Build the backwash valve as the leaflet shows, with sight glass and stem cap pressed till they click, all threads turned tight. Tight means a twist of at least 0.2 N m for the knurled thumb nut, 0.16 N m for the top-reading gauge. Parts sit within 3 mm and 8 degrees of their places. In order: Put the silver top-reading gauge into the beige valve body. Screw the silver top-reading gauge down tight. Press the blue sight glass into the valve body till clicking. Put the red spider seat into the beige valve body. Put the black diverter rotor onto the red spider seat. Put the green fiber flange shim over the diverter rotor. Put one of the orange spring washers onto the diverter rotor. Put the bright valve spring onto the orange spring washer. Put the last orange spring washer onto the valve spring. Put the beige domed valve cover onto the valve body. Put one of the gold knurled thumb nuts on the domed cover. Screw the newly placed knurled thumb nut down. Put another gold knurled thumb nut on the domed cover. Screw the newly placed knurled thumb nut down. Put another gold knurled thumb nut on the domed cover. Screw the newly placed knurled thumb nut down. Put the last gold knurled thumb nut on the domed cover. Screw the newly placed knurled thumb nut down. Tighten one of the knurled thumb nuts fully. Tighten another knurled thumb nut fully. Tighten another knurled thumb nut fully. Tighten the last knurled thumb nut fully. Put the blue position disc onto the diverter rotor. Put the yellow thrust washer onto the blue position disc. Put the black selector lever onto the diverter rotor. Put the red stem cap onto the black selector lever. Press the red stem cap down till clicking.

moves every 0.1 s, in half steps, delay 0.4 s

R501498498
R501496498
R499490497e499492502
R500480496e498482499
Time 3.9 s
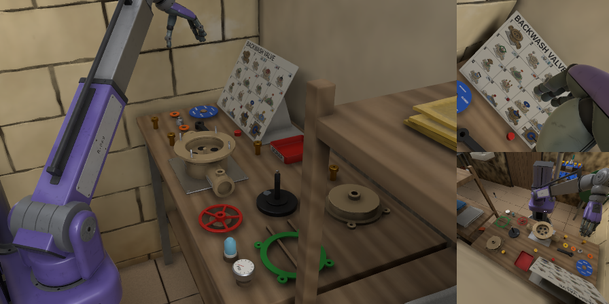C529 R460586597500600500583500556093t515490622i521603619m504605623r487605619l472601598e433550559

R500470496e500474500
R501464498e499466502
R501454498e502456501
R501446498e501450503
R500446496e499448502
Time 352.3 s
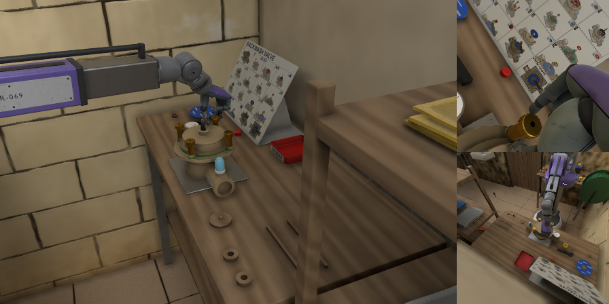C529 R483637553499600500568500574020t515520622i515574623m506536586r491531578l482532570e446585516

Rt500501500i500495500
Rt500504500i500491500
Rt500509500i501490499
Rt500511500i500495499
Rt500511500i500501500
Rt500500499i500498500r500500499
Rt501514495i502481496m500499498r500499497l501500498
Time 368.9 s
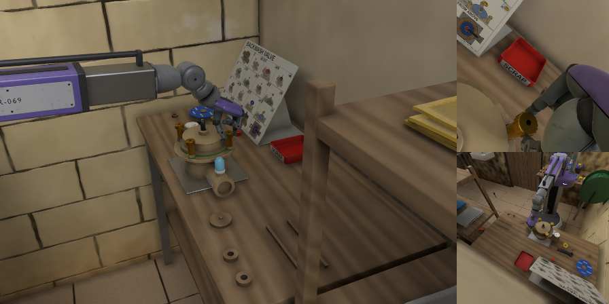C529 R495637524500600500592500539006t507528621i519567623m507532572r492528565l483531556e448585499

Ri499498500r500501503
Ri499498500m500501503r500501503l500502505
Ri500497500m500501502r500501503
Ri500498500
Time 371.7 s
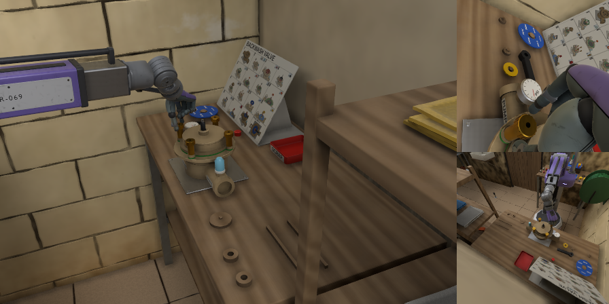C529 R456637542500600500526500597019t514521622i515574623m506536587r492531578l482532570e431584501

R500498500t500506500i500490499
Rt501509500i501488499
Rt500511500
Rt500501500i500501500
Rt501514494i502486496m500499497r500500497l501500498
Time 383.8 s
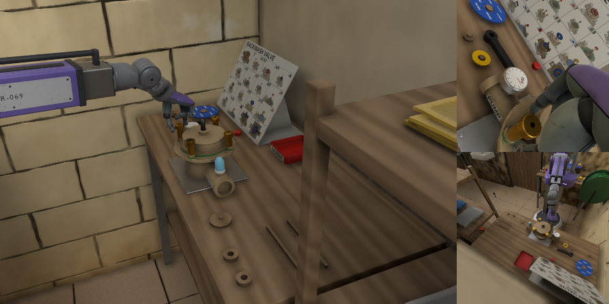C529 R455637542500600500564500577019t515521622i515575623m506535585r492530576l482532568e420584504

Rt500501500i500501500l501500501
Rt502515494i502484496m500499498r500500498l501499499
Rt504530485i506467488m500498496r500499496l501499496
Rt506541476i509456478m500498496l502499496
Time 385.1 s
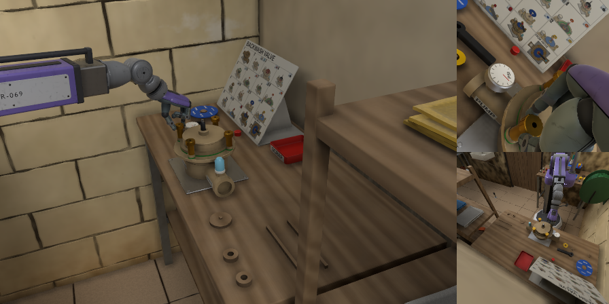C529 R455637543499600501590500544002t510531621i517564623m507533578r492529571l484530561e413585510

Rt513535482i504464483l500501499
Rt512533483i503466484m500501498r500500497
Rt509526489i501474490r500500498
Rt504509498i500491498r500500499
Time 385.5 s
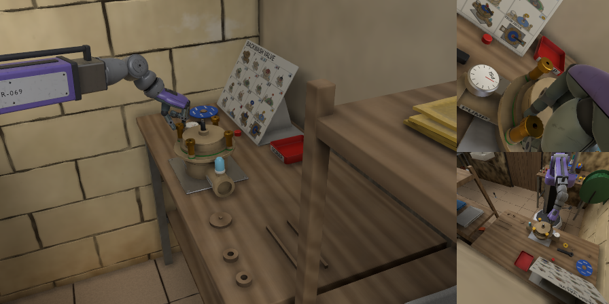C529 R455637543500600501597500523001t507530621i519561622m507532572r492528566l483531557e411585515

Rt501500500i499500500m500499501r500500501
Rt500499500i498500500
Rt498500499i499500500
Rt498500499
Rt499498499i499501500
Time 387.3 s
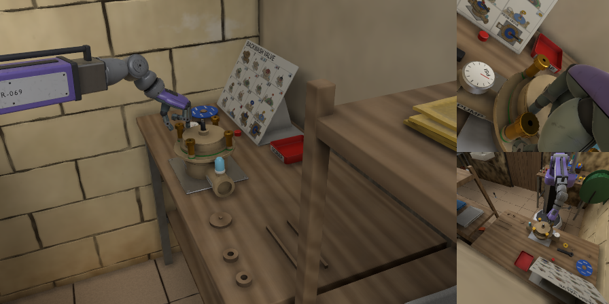C529 R456637541500600500598500522019t515521622i515574623m507536586r491531578l482532568e411584515

R501464498
R501476498
hold
hold
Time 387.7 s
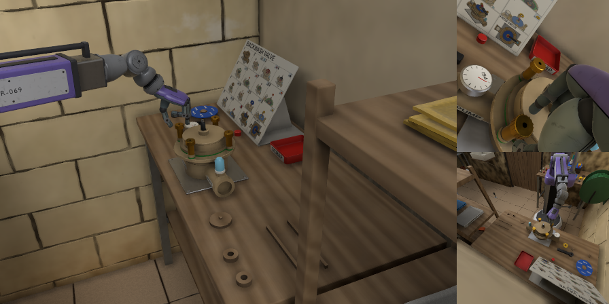C529 R456633541500600500598500522019t515521622i515574623m506536587r491531579l482532570e411581515

R499498497
hold
Rt500499500i500503500m500501501
Rt500485503i500519498m499507510r499503505l500501502
Rt500464499i501540489m498539527r497522527l497509517
Rt500450488i504547481m497574524r495560536l491537532
Rt500457481i504537479m499583505r496584521l487575518
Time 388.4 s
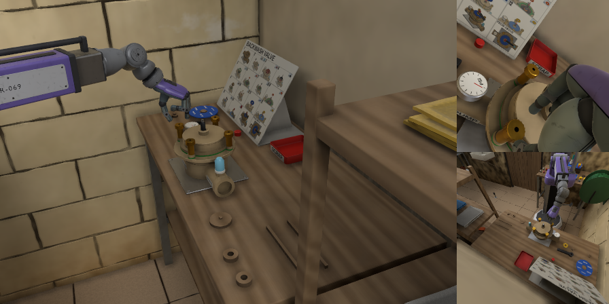C529 R456630541500600500598500522019t515521622i515574623m506536587r491531579l482532570e411578514

Rt499475484i504519486m500559491r499575498l487580492
Rt500490490i503509492m501528489r501543487l494553480
Rm500510495r501518490l500520484
Rm500504498r500510493l501508490
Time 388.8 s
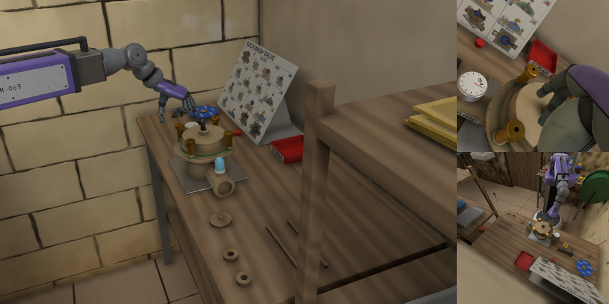C529 R456630541500600500598500522093t515480619i517617611m504587616r487567613l476552597e411578514

R499498506t500502501i500495504m500497503r500499502l503499502
R499496522500498500500t500504503m500495505l502498502
R500502548500492500500t500505503i500495505m500495505
R498516581500488500500t500505503i500496504m500495504r500496503l501498502
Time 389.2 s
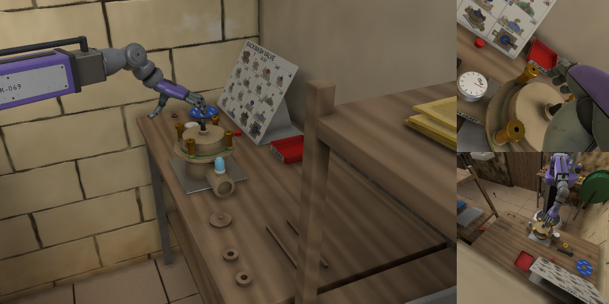C529 R456630541500600500598500522093t515464606i521630599m504631604r487628603l468619583e411578514

R500530606500484500500t500505503i500496504m500496503
R499538618502482501500t500505503i500497501m500497501
R498542624502482501500t500501500i500498501m500499501r500501500
R498544624502482501500t500503502i500498502m500499501r500500501
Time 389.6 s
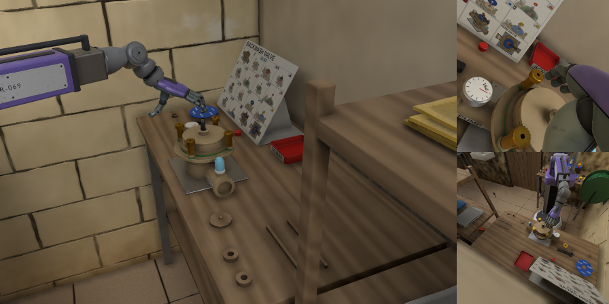C529 R456630548500600500597500525093t515467608i521625604m504626609r487626605l470619584e412579522

R498546624503482499500t501500500i500500501m500500501
R498548624503482499500t501500500
R499548623503482499500
R497546622502482501500
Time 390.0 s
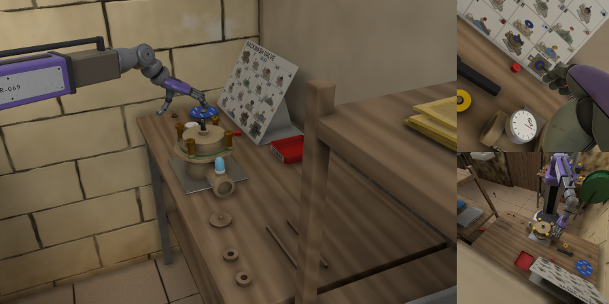C529 R456638573500600499593501536093t515471610i521621607m504623611r487624607l470617585e415586543

R498546620502482501500
R498542614503484499500
R500534592501486498500
R498524563500490500500
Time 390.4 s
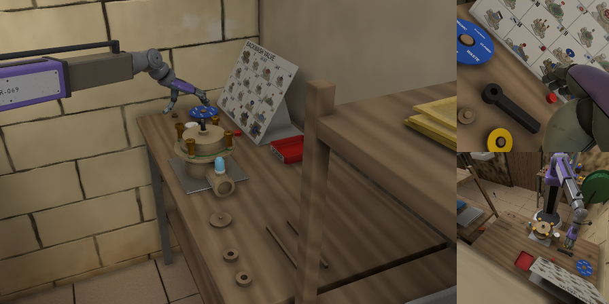C529 R455649598500600500588500548093t515472611i521621607m504623611r487624608l470617585e419595564

R499512535502494501500
hold
R499498502
hold
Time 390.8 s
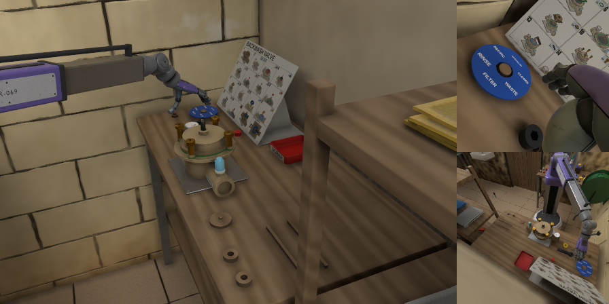C529 R455657620500600499582501557093t515472611i521621607m504623611r487624608l470617585e421602582

hold
B501500500
B508504500
B522511500
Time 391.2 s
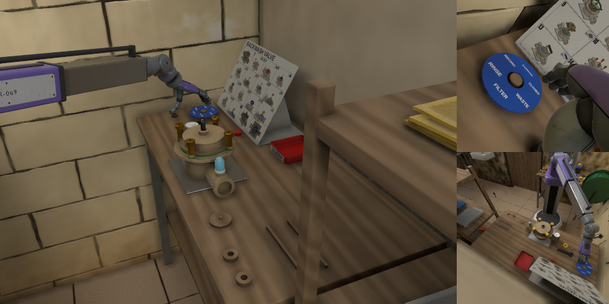C529 R455658623500600500581500559093t515472611i521621607m504623611r487624608l470617585e421603583

B536518500
B543521500
B542520500
B533516501
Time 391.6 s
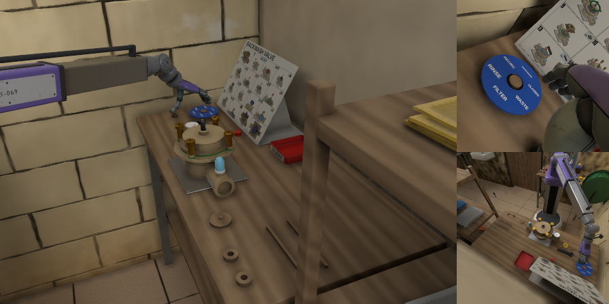C529 R456657626500600500581500558093t515472611i521621607m504623611r487624608l470617585e423603586

B519509501
hold
hold
hold
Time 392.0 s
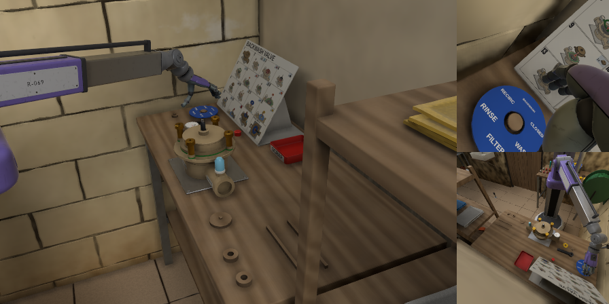C529 R466659643499600500581501559093t515472611i521621607m504623611r487624608l470617585e432603602

hold
hold
hold
hold
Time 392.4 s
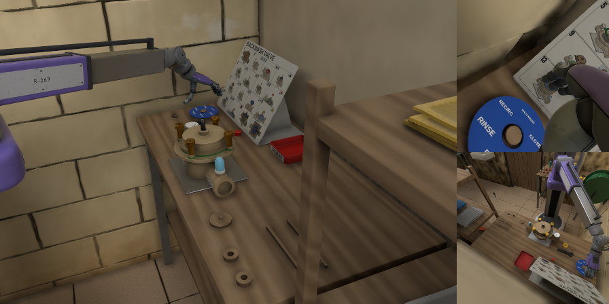C529 R466658644500600500581500559093t515472611i521621607m504623611r487624608l470617585e433603603

R501510498
R502524496
R502544496
R500556496
R499552497
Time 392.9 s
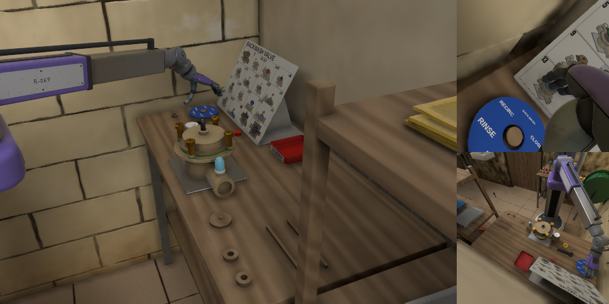C529 R467658644500600500581500559093t515472611i521621607m504623611r487624608l470617585e433604604

R499536497
R501516498
hold
hold
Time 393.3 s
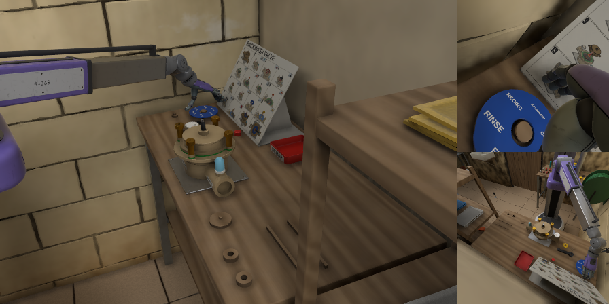C529 R467668644500600500581500559093t515472611i521621607m504623611r487624608l470617585e433613604

hold
hold
hold
R499496497
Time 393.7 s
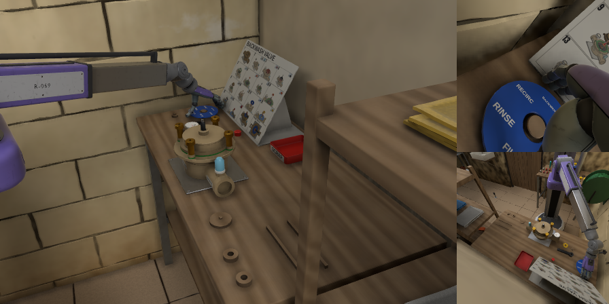C529 R467672644500600500581500559093t515472611i521621607m504623611r487624608l470617585e434615604

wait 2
Rt500501503i501496503m500496503r500495504l500499501
Rt500505505i501494504m500494504r500493505l501498502
Ri500494504r500493505
Ri500495503m500495503r500493504l501498502
Ri500496503m500495503r500494504l500498502
Rt499502500i500496503m500496503r500494503
Rt499502500i500496503m500496503r500495503l500498502
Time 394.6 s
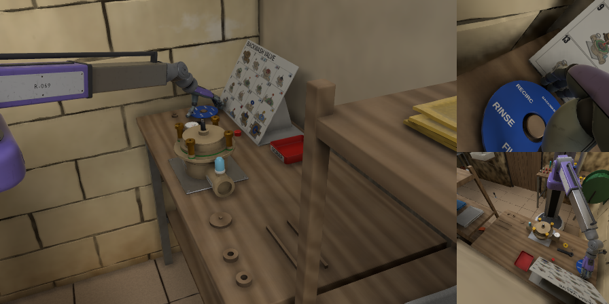C529 R467672644500600500581500559093t515475615i521616611m504618615r488617612l471616587e434615604

R499496497t500503501i500495503m500496503r500495503
Rt500504502i500495503m500495503l501498502
Rt500503501i500499500m500495503r500495502l501497503
Rt500499499i500500499m500494502r500494501
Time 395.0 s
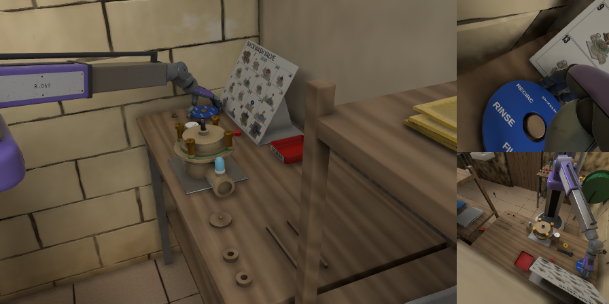C529 R467672644500600500581500559093t515479616i521611614m504613618r488610617l471614589e434615604

Rm500494502r500499500l500496504
R499498497500500500500m500493502r500501500l500495503
Ri500502499l500496503
Rt500503501m500499500r500501499l500495503
